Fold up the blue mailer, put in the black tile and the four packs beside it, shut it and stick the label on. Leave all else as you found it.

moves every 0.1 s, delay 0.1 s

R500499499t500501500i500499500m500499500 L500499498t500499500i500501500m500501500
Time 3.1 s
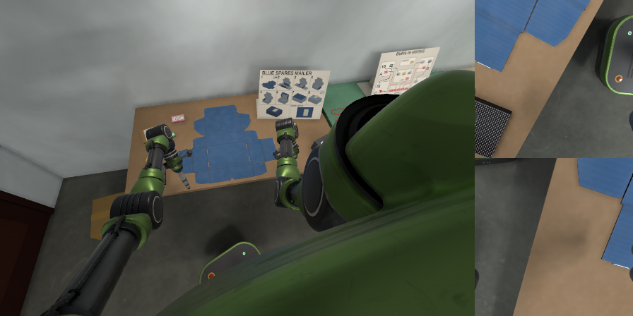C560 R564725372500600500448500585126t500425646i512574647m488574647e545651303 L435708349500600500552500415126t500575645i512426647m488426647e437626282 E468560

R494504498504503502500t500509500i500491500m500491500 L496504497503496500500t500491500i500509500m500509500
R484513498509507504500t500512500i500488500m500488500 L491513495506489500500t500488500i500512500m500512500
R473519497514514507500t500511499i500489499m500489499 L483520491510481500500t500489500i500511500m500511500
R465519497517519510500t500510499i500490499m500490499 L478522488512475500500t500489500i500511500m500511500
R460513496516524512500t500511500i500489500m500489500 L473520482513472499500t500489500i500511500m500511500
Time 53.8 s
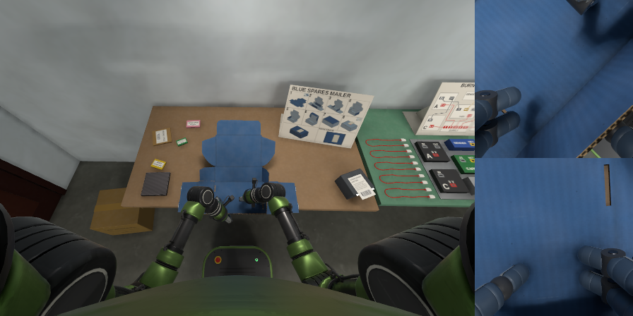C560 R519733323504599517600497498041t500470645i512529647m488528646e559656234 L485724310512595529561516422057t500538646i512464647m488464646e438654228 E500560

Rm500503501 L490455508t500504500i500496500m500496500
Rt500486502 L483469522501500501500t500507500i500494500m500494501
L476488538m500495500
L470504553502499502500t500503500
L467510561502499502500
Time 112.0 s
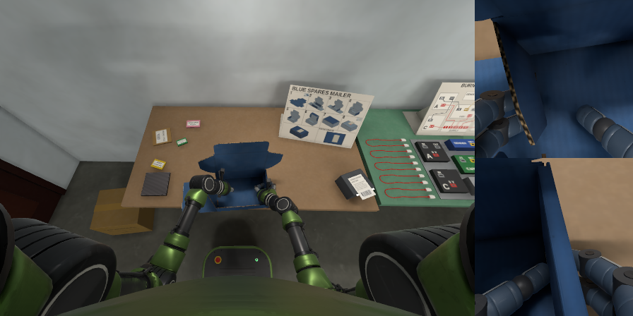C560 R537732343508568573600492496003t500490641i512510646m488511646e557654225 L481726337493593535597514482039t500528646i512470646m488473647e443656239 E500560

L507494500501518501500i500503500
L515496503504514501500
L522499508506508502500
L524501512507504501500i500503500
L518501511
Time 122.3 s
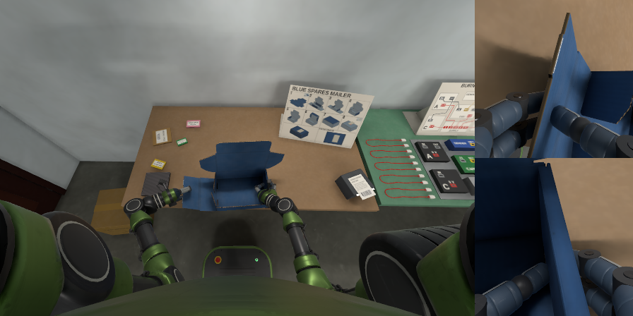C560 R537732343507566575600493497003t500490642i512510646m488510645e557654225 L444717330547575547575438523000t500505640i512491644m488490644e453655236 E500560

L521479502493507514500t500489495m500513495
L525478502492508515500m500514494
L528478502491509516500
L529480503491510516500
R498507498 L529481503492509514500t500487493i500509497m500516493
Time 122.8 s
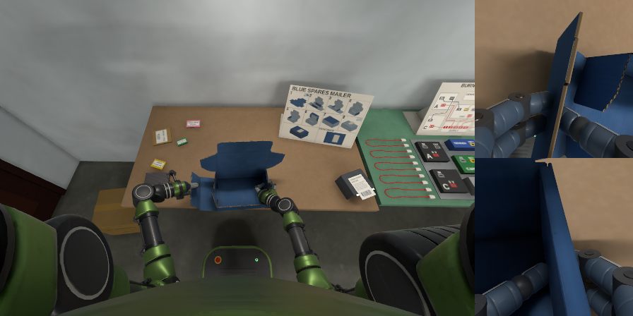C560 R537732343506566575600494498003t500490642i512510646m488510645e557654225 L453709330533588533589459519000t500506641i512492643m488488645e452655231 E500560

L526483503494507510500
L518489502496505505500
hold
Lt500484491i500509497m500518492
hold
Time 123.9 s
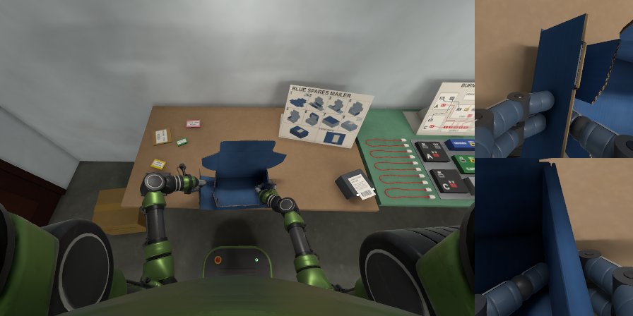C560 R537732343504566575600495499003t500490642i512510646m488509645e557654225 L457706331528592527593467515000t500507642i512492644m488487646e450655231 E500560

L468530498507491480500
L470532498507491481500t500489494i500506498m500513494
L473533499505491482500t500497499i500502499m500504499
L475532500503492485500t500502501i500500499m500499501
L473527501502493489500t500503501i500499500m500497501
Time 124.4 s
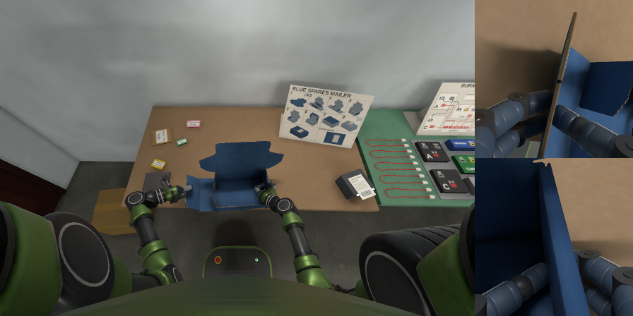C560 R537732343507566575600493497003t500490642i512510646m488510646e558654225 L445718330550577540577439521000t500505641i512491645m488488645e451656239 E500560

L471519501502495493500t500501500i500501499m500499500
L472500499t500501500i500500499m500498500
L476481496500498499500t500507501i500494500m500493500
L485468495t500521502i500482501m500484500
L495466495t500528503i500475502m500477501
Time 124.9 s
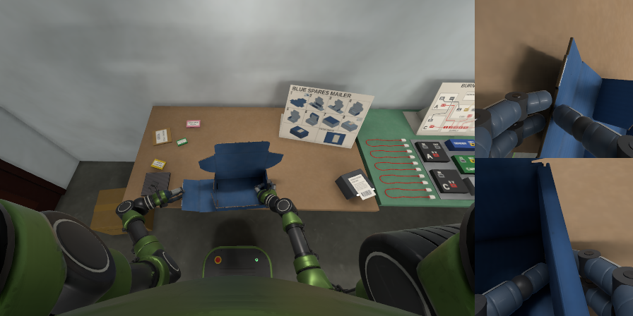C560 R537732343508566575600493496003t500490642i512510646m488510646e558654224 L433722330555570546568430524005t500509642i512489644m488485646e445656246 E500560

L500476498t500525502i500476501m500479500
L502488499t500516501i500484501
hold
hold
Lm500499500
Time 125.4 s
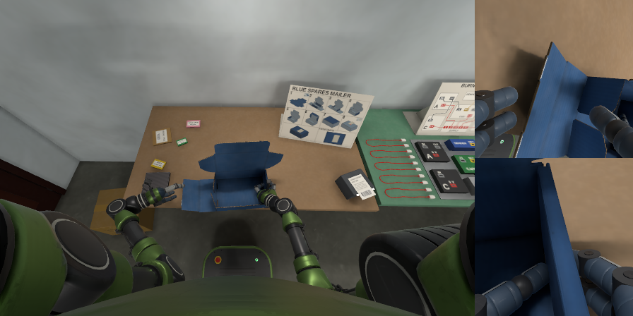C560 R537732343508566575600493496003t500490642i512510646m488510646e558654225 L432713329554570546568431525063t500541645i512460647m488460646e448656244 E500560

L502500500500501501500t500504500i500496500m500496500
L511497494501506506500t500512500i500488500m500488500
L523495488501512512500t500520500i500481500m500481500
L533493483502519517500m500484500
L538493481502523520500
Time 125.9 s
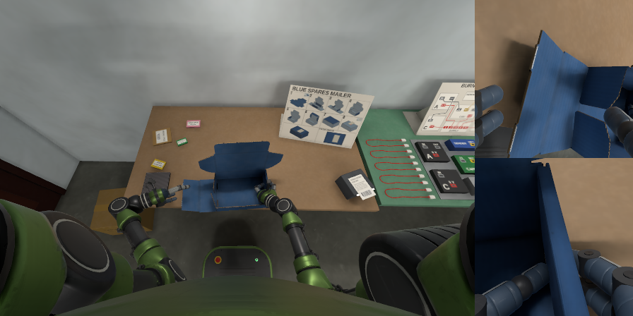C560 R537732343508566575600493496003t500490642i512510646m488510646e558654224 L436712326552574542576437518094t500556646i512445647m488445647e450656241 E500560

L540494481502525521500
L539496482501525521500
L537498484501526521500i500499500
L536500485501527520500
L535503486501527519500
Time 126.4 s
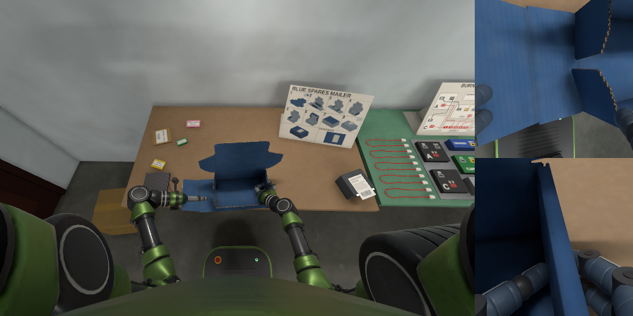C560 R537732343508566575600493496003t500490642i512510646m488510646e558654225 L453711318538589527592465484105t500562645i512440647m488440647e454655231 E500560

L534505486502527519500
L532507484502527519500
L531509483502527519500
L528511482503526519500
L525513482503525518500
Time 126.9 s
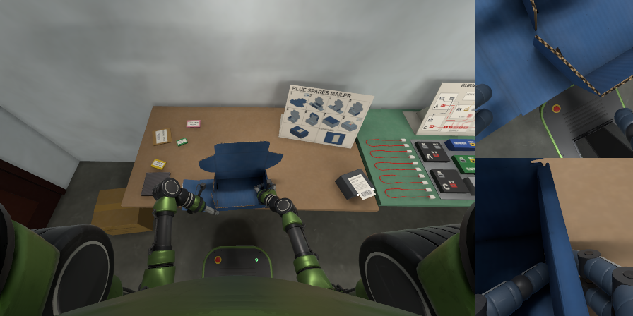C560 R537732343508566575600493496003t500490642i512510646m488510646e558654225 L467714310518597518584494445105t500562645i512439647m488439647e447654225 E500560

L519517486502518513500
L514522493501511507500
L510526500
L509527504
L513520509503501501500
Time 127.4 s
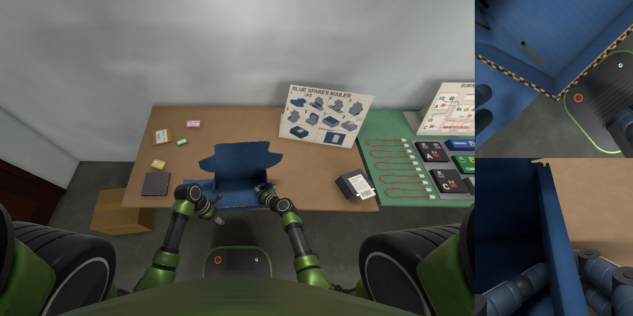C560 R537732343508566575600493496003t500490642i512510646m488510646e558654225 L474723306507598518570508429105t500562645i512439647m488439647e441654225 E500560

L517511514505503503500t500496500i500503500m500504500
L522503516505506505500t500495500i500504500
L526498516504510507500t500492500i500508500m500508500
L529496512502513508500t500488500i500511500m500512500
L529497506501516508500t500495500i500499500m500505500
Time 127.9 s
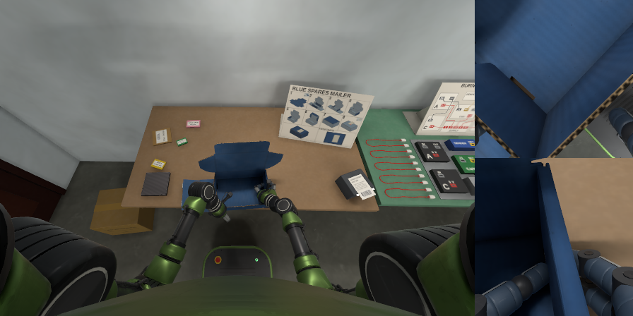C560 R537732343508566575600493496003t500490642i512510646m488510646e558654225 L482726312502597523563517424093t500555645i512445647m488446646e440655232 E500560

L521496500499517507500t500495500m500505500
L512496496498517506500t500495500m500505500
L505496497
L502498498499506502500t500495500m500505500
Lt500495500m500505500
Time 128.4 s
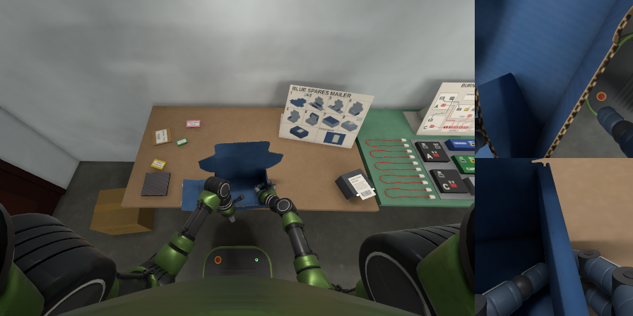C560 R537732343507566575600493496003t500490642i512510646m488510646e558654224 L489725312498597523543521412081t500546645i512442647m488455646e442656240 E500560

Lt500495500m500505500
Lt500495500m500500501
Lt500492500m500499500
L500499500t500488500
L500495500t500497499i500504500m500505499
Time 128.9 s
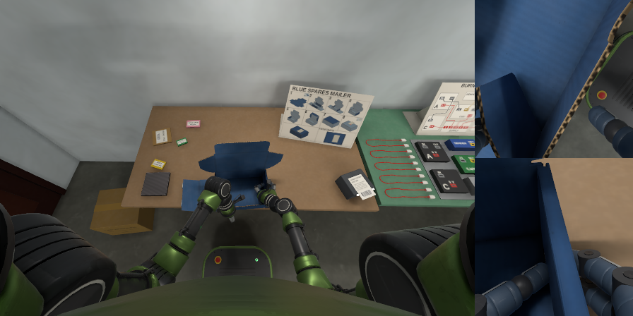C560 R537732343508566575600493496003t500490642i512510646m488510646e558654225 L489725311498597522542521412071t500537646i512442647m488456647e442656240 E500560

L499484501502500500500t500493498i500510501m500511499
L498473501504499500500t500493498i500511501m500513499
L495466501505496500500t500486497i500514501m500515499
L492465501505492500500t500487496i500513500m500513498
L488468502506486500500t500486496i500517498m500518497
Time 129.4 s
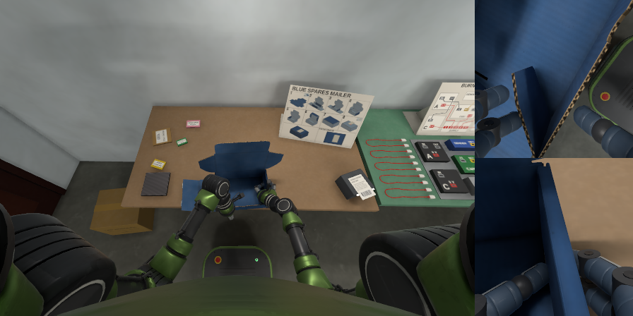C560 R537732343507566575600493497003t500490642i512510646m488510646e558654224 L488715312497596527544525414044t500523643i512456648m488469646e440656237 E500560

L484474503505482499500t500511504i500501499m500498502
L477484507502479493500i500504499m500494502
L470493511498477485500t500514504i500504500
L465500514496476480500
L463504515495476478500
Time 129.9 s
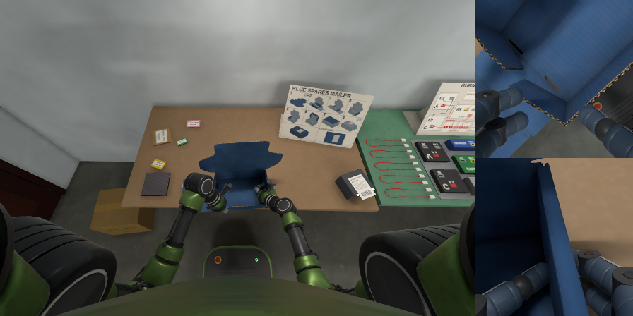C560 R537732343508566575600493496003t500490642i512510646m488510646e558654225 L479706315500596528570520432045t500531646i512467647m488471646e439655230 E500560

L462506515495476478500
L462506515496475478500
L462506514496475478500
L461506513496475478500
L461506513497476478500
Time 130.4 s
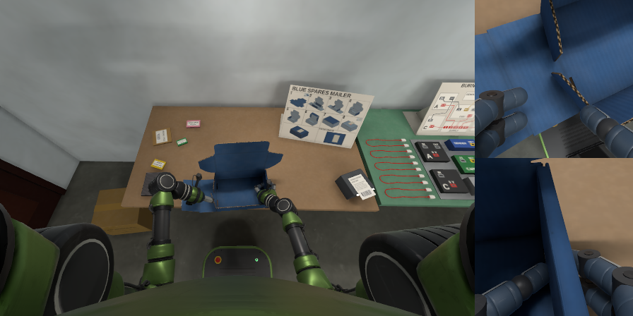C560 R537732343508566575600493496003t500490642i512510646m488510646e558654225 L462709321524594525592487463045t500531646i512469647m488470646e448655229 E500560

L461506513497476478500
L460506512497475478500
L460506512497475478500
L460506511497475478500
L461505511497476478500
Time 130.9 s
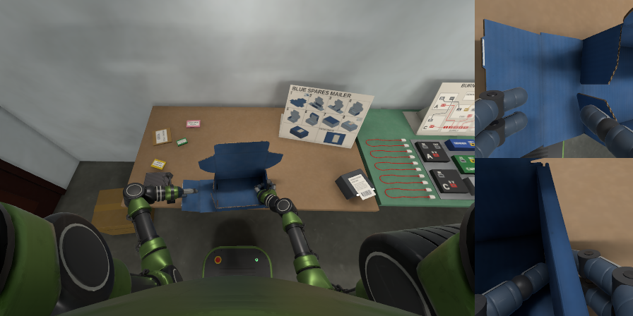C560 R537732343508566575600493496003t500490642i512510646m488510646e558654225 L445711327545583533588453499045t500532646i512469647m488470646e451656237 E500560

L464505510497479480500
L470504508498482483500
L482503505498488489500
hold
hold
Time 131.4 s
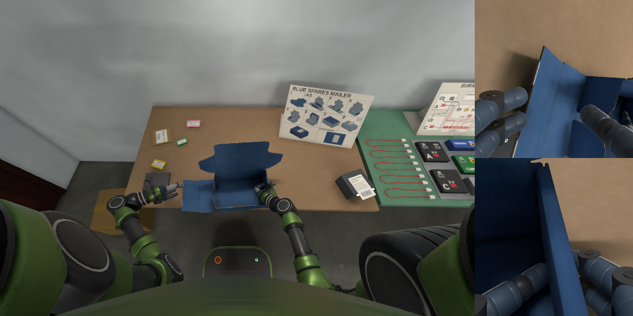C560 R537732343508566575600493496003t500490642i512510646m488510646e558654224 L432712330555571544569432524045t500532646i512469647m488470646e447656244 E500560

L501500500
hold
L501502499500501500500
L502511491501504500500
L504522482502508499500
L506533474503511499500
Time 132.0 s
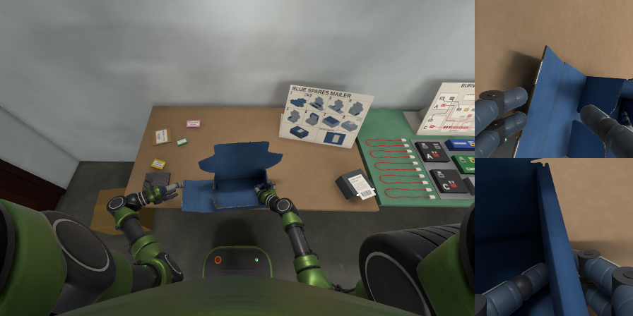C560 R537732343508566575600493496003t500490642i512510646m488510646e558654225 L432714330555571544569432523045t500532646i512469647m488470646e447656245 E500560

L509538471503513499500
L518530478502510499500
L528517489
L535505498499503501500
L536498502499502504500
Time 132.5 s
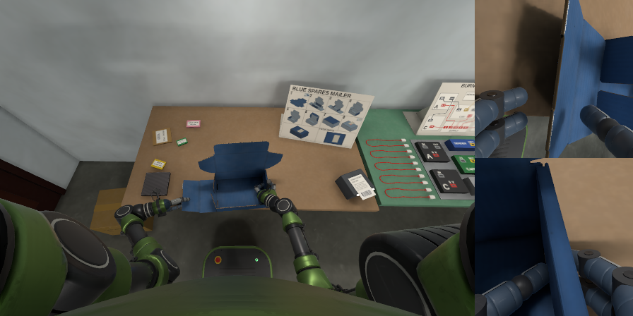C560 R537732343508566575600493496003t500490642i512510646m488510646e558654224 L438727319563568538570430510045t500532646i512469647m488470646e445656247 E500560

L530489503497503510500
L523482502495503516500
L517481502494503520500
L514485502495502521500
L513489502495501521500
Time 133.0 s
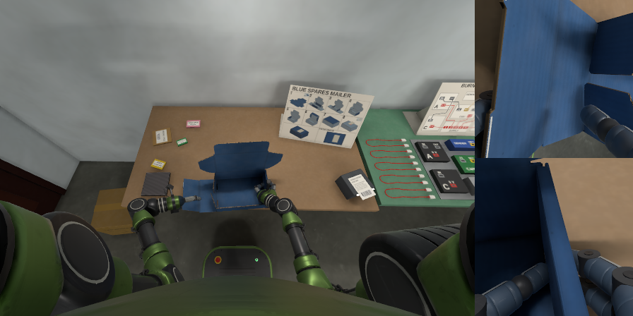C560 R537732343508566575600493496003t500489642i512510646m488510646e558654225 L450723320551580531582443510045t500532646i512469647m488470646e453655236 E500560

L512492502496501521500
L511495502496501522500
L510498502496501522500i500501500
L510500501496501522500
L509501502497501522500
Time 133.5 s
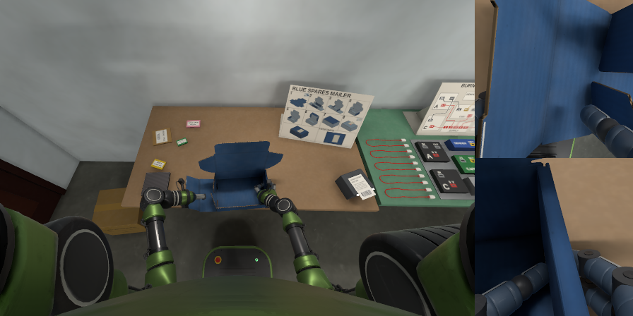C560 R537732343507566575600493497003t500489642i512510646m488510646e558654225 L454720321522595524596475511045t500532646i512469647m488470646e452654226 E500560

L508502502497499521500
L507503502498498519500
L504502501499498512500
hold
L501500501500499501500
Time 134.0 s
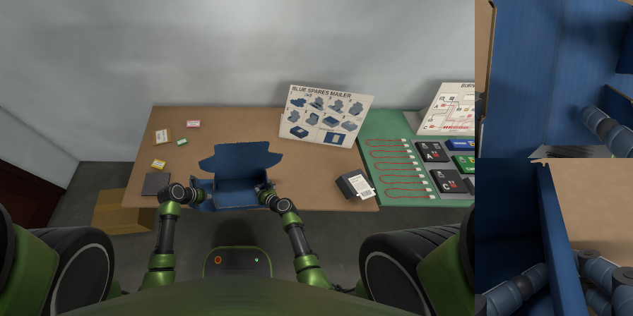C560 R537732343508566575600493496003t500490642i512510646m488510646e558654225 L457721321492598520599505513045t500532646i512469647m488469646e446653222 E500560

L501500501
hold
hold
L507500502500500502500t500504500i500496500m500496501
L513500502499499504500t500512500i500488500m500486500
L513500502m500485500
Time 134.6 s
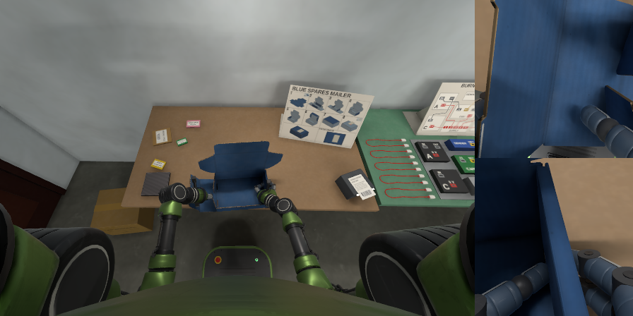C560 R537732343508566575600493496003t500490642i512510646m488510646e558654225 L457721321491598520599506514046t500532646i512469647m488468647e446653222 E500560

L508499502t500509500m500488500
L506496501499500504500m500493500
L509492502499499507500t500503500
L512490502499498509500t500500499i500501500m500497500
L513489503499498509500t500494500i500505500m500504500
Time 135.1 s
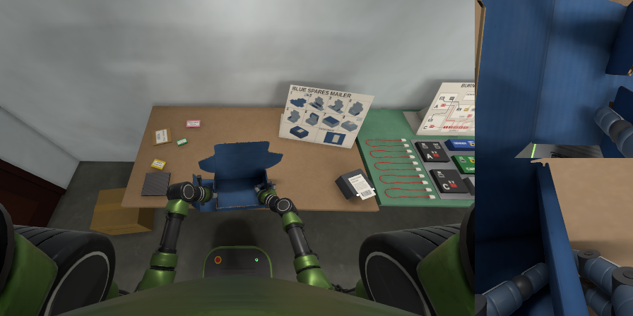C560 R537732343507566575600493496003t500489642i512510646m488510646e558654225 L461719322484597519598513515072t500544646i512458647m488452647e443654224 E500560

L512488503499498508500t500488499i500509499m500510500
L512489502499499507500t500484498i500512499m500514499
L508492501t500492499i500508499m500508500
Lt500494499i500511499m500508499
L502499501t500498500
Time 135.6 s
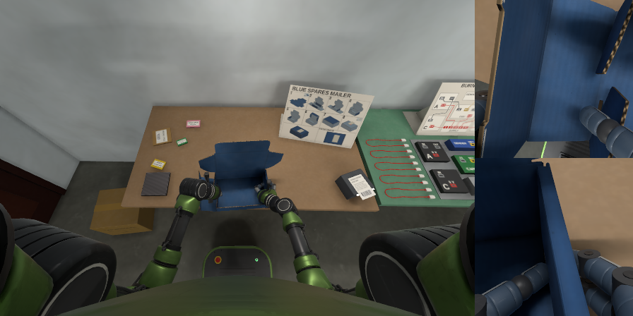C560 R537732343507566575600493497003t500489642i512510646m488510646e558654225 L466715322473595517595525517050t500530644i512464646m488462646e440654228 E500560

Lt500499501i500507500m500504500
hold
Lt500502501i500503500m500500501
L501499501500500499500
L506493500503502494500t500504501i500501500m500499500
